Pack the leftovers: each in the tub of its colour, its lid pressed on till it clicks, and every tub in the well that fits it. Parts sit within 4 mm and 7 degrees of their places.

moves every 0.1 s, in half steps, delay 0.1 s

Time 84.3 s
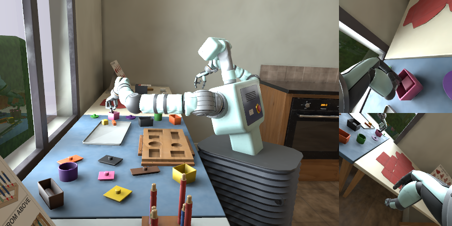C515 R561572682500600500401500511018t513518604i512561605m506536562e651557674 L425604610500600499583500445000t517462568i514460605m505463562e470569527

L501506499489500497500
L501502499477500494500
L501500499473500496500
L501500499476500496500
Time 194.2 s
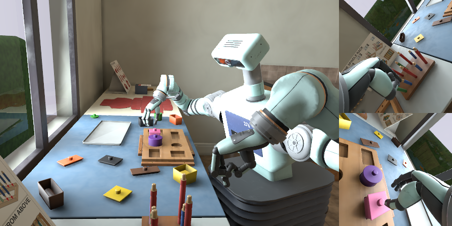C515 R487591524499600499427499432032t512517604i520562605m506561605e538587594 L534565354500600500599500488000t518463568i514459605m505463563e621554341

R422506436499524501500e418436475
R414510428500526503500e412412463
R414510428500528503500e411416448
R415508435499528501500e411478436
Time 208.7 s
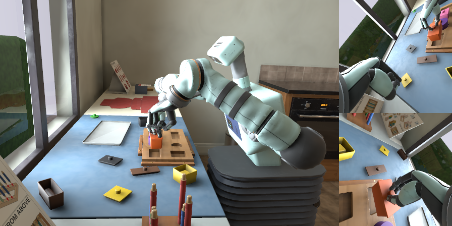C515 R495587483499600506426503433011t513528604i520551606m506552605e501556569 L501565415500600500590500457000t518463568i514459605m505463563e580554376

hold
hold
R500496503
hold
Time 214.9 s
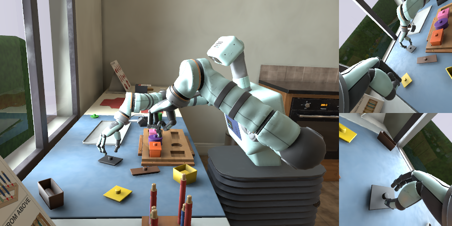C515 R453604471500600500415500447027t513520604i520560605m506560605e503569552 L501565415500600500590500457000t518463568i514459605m505463563e580554376

R503520503t501513497i499493499m499494498
R503518503t500499500i500500501m500500501
R503510503t500506499i500497500m500497500
Rt499493502i501502501m500501502
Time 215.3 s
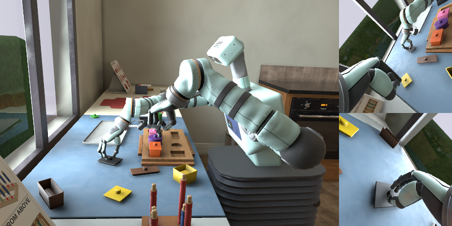C515 R453609471500600500415500447018t513526603i519557605m505557604e503572552 L501565415500600500590500457000t518463568i514459605m505463563e580554376

hold
Rt500498501i500498500m500499500
Rt500504500i500495500m500495500
Rt500505500i500494500
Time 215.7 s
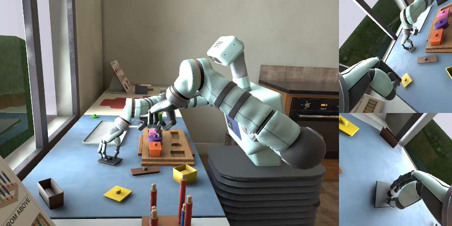C515 R453609471500600500415500447021t513523604i520556605m505557605e503572552 L501565415500600500590500457000t518463568i514459605m505463563e580554376

Rt500502500i500498500m500498500
Rt500506499i499497499m500497499
Rt500501500i500499500m500498500
Rt500502499i500498499m500498499
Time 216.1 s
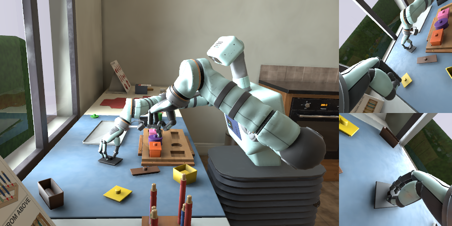C515 R453609471500600500415500447012t513528604i520552605m505552605e503572552 L501565415500600500590500457000t518463568i514459605m505463563e580554376

Rt501506498i500495499m500497499
Rt501510497i499494498m500496498
hold
Rm500496499
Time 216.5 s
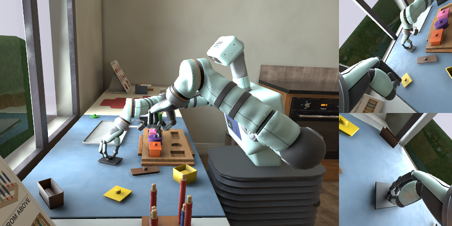C515 R453609471500600500415500447009t513529604i520551605m505550604e503572552 L501565415500600500590500457000t518463568i514459605m505463563e580554376

Rt501506498m500497499
Rt501504499i499496499m500499500
R503494503t501502500i500497500
R504480507t501502500i500498500m499500500
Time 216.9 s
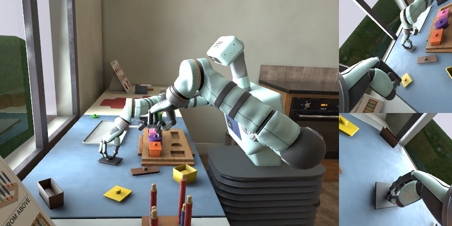C515 R453609471500600500415500447009t513528604i520551605m505550605e503572552 L501565415500600500590500457000t518463568i514459605m505463563e580554376

R504466516500498500500
R508468537500494500500
R514478562500490500500i499497499m501499500
R520484588501486499500
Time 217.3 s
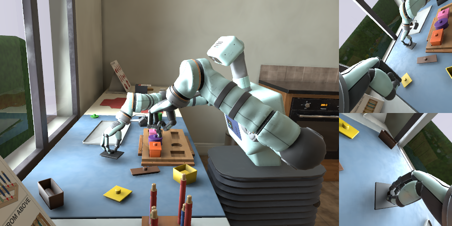C515 R454604476500600500417500444010t513528604i520551606m505550605e502570557 L501565415500600500590500457000t518463568i514459605m505463563e580554376

R521486606501482499500
R524486617500480500500t500502500i500498500
R527484623500478500500
R527484626501478499500
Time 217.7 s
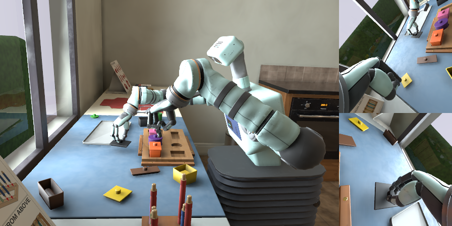C515 R459601500499600500426499433011t513527605i520551606m506550605e502572580 L500565415500600500590500457000t518463568i514459605m505463563e580554376

R525486627501480499500t501502499
R525486627500480497500
R527486626500478497500
R528486627501478499500
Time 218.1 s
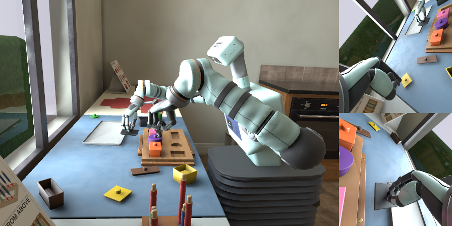C515 R465599527499600500437499422011t513527604i520550606m506550605e512572606 L501565415500600500590500457000t518463568i514459605m505463563e580554376

R525486627501478499500m499500500
R525484627501478499500
R527484626501478499500
R525486624501480499500
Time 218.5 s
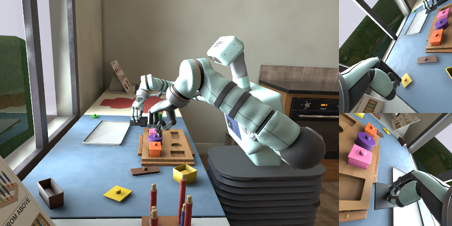C515 R470596555499600500451499413011t513527604i520550606m505550605e528569625 L501565415500600500590500457000t518463568i514459605m505463563e580554376

R525486622501480499500
R523486607501482499500
R520488591500484497500
R516492569501488499500
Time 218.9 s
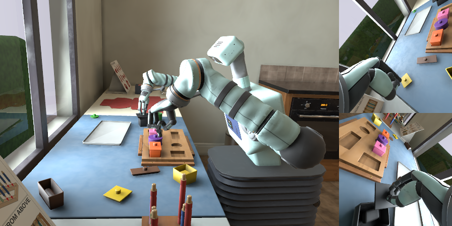C515 R475593579499600500464500407011t513527604i520550606m505550605e543563636 L501565416500600500590500457000t518463568i514459605m505463563e580554376

R510494547500492500500
R506496525
hold
hold
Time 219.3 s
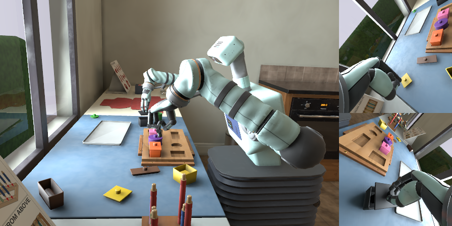C515 R477593588500600500469499405011t513527604i520550606m505550605e548560638 L501565416500600500590500457000t518463568i514459605m505463563e579554376

hold
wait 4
R503504500504504493500
R503512500508506489500
R504518499510504490500
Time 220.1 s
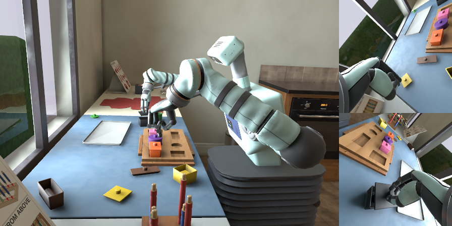C515 R477594588503600502467503406011t513527604i520550606m505550605e548560638 L501565416500600500590500457000t518463568i514459605m505463563e579554376

R503518497508502494500
R501512499
R503510500
R499506493
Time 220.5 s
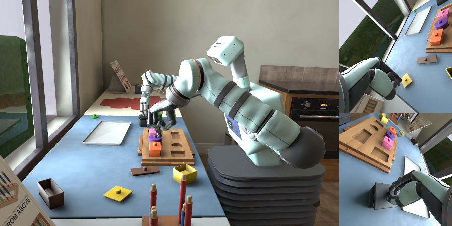C515 R477598588507600507466509406011t513527604i520550606m505550605e545561637 L500565415500600500590500457000t518463568i514459605m505463563e579554376

R496502487499500501500
R499504496487500504500
R503506506479500507500
R506504508486500506500
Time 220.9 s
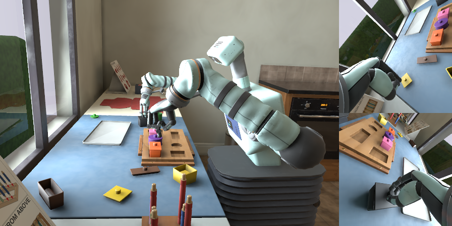C515 R476600586505600500466502406011t513527604i520550606m505550605e545563637 L500565415500600500590500457000t518463568i514459605m505463563e579554376

R506502506494500503500
R503502503
hold
hold
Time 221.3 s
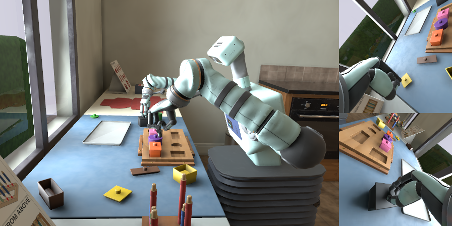C515 R477600587503600495466497406010t513527604i520551606m505550605e548564638 L501565415500600500590500457000t518463568i514459605m505463563e580554376

hold
R503504500t500502500i499497499
R503508500t500503500
R501512501
R501516501
R501520501
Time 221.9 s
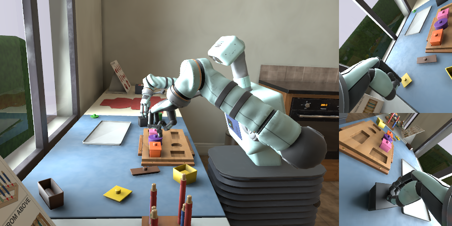C515 R477600587503600496466497406010t513528604i520551606m505550605e548564638 L501565415500600500590500457000t518463568i514459605m505463563e579554376

R501522501
hold
R501520501
R501510501
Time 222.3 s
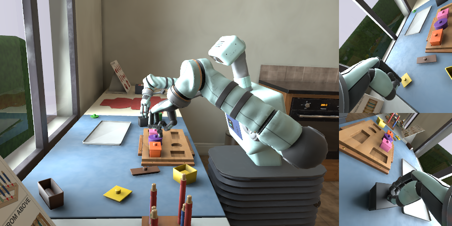C515 R477600587503600496466497406010t513528604i520551606m505551605e548564638 L501565415500600500590500457000t518463568i514459605m505463563e579554376

R501500501
R501498501
hold
hold
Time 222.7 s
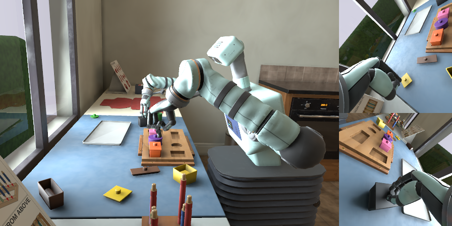C515 R477600587503600496466497406010t513528605i520551606m505550605e548564638 L500565415500600500590500457000t518463568i514459605m505463563e579554376

hold
R503480500500502500500
R506462494
R511456477500504500500
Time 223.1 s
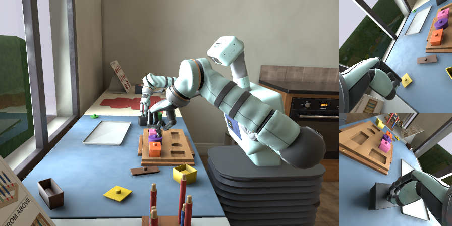C515 R477598587503600496465497406010t513528605i520551606m505550605e548563638 L500565416500600500590500457000t518463568i514459605m505463563e579554376

R520462458500506500500t500503499i500498499
R530474436500510500500
R535488419499514501500
R540494407499518501500
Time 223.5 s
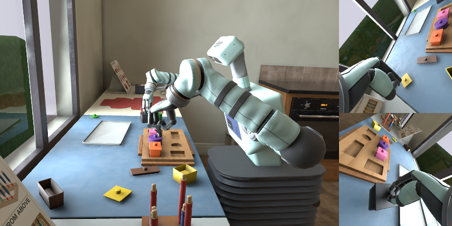C515 R481591575503600496459498409010t512528604i520551606m505550605e548559638 L501564416500600500590500457000t518463568i514459605m505463563e580554376

R542494401499518499500
R540496409499516499500
R534496424497512500500
R525496443497508500500
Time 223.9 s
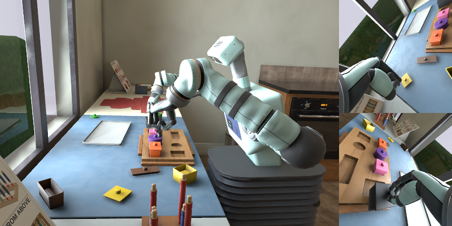C515 R490591555503600496448498415010t512528604i520551606m505550605e544559636 L501565415500600500590500457000t518463568i514459605m505463563e579554376

R518496462499506501500
R510496482500504500500
R504496496
hold
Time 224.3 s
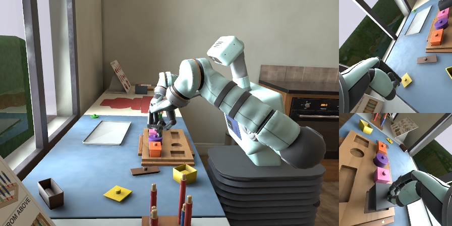C515 R493591548502600495445497417010t512528604i520551606m505550605e539560633 L501565415500600500590500457000t518463568i514459605m505463563e579554376

hold
hold
hold
hold
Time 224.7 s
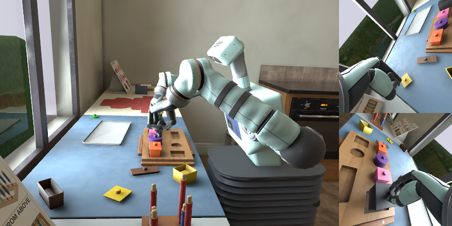C515 R493591548502600495445497417010t512528604i520551605m505550605e539560633 L501565415500600500590500457000t518463568i514459605m505463563e580554376

hold
hold
R501502499511506494500
R500508497520512489500
